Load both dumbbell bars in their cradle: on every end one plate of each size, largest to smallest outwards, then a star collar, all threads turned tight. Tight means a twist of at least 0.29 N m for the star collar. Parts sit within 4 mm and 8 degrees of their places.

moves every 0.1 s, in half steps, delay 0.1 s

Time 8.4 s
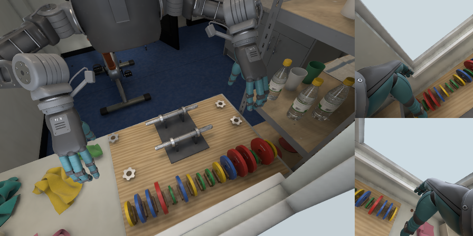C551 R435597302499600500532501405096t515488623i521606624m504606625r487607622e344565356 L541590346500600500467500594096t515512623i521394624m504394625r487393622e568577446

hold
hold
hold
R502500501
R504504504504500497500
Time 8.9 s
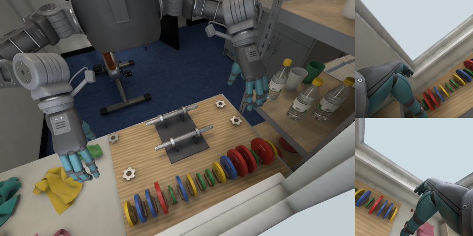C551 R435597302499600500532501405096t515488623i521606624m504606625r487607622e344565356 L541590346500600500467500594096t515512623i521394624m504394625r487393622e568577446

R510510512508498493500
R518514518513498488500
R525518526517498484500e497504501
R531520531521498481500
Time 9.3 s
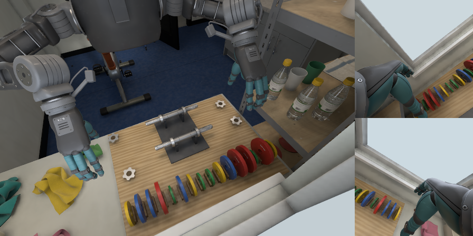C551 R438599304504600505533504406096t515488623i521606624m504606625r487607622e344567356 L541590346500600500467500594096t515512623i521394624m504394625r487393622e568577446

R535520538525498477500
R542520546530500472500e496514503
R545520554536500469500e496516504
R547514557540502464500e496518504
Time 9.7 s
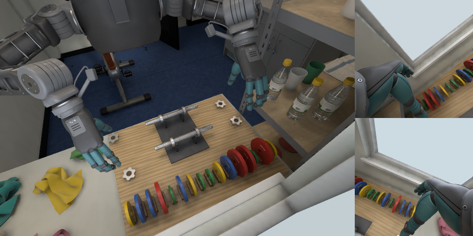C551 R445603312519596522535514407096t515488623i521606624m504606625r487607622e343569356 L541590346500600500467500594096t515512623i521394624m504394625r487393622e568577446

R552508562547504461500e496520504
R554500563552508459500e496522504
R552488562555512458500e495524506
R551478559560514456500e495522506
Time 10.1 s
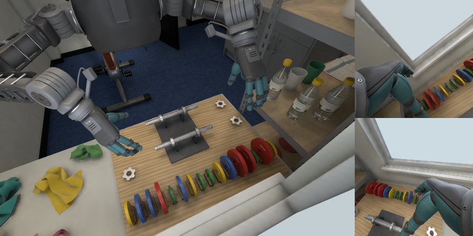C551 R457604326543576549538533414096t515488623i521606624m504606625r487607622e342573357 L541590346500600500467500594096t515512623i521394624m504394625r487393622e568577446

R548468551565518454500e494526508
R543462539572522455500e494526508
R538454526576526455500e493528510
R532450512580528457500e492530512
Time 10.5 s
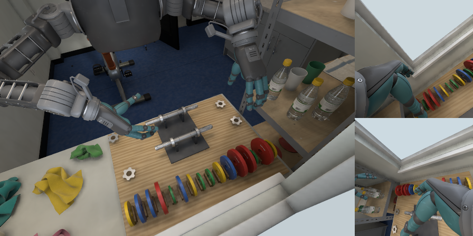C551 R468596337567532566542557429096t515488623i521606624m504606625r487607622e341578358 L541590346500600500467500594096t515512623i521394624m504394625r487393622e568577446

R523448494584532457500e492530512
R515452474586534458500e492528512
R510454453589538460500e494530513
R504456433589540462500e499530511
